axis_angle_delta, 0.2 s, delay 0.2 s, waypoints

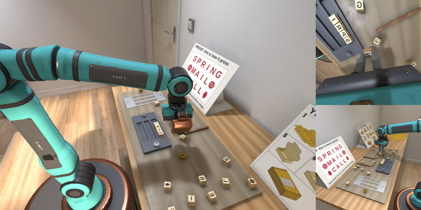R 534 7 917, 0 -1 -100, 100 1 0, 19. Camera 424 -503 1419, 6 81 -58, 100 -9 -2

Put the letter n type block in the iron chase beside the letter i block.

position: -7.2 11.6 -1.0; rotation: 0.03 0.01 1.00 11.6; gripper: 1.3
